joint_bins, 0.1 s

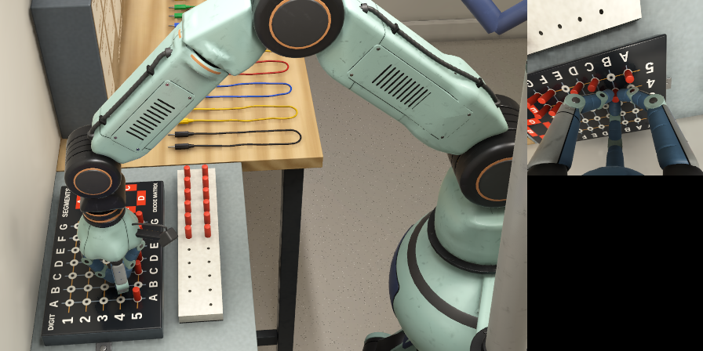R joints -22 36 95 -4 43 -42, 480 201 53, -1 0 -100, 40 92 0, 4, tips 0 -10 145, 10 6 145, -8 4 145. Torso joints 288. Base. Camera 57 838 1036, 20 -67 -72, -96 -29 1

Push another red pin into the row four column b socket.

128 128 128 128 128 128 0 128 121 133 138 134 135 118 134 135 128 128 128 128
